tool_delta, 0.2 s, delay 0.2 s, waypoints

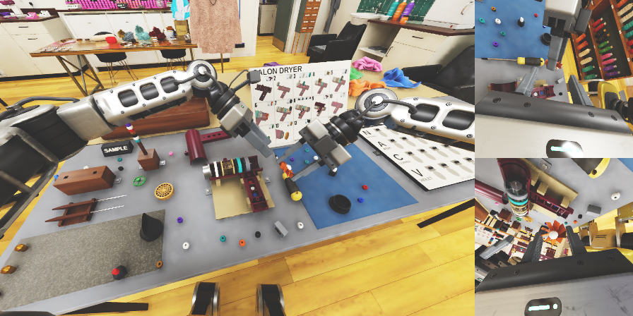R 130 311 256, -69 71 -17, 62 46 -64, 46. L 70 263 287, 71 62 -34, -14 -35 -93, 60. Base. Head 1 47. Camera 456, 0 73 68, 100 0 0

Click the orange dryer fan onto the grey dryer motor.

R500500500499501500492 L501501547500500500500 B500500500
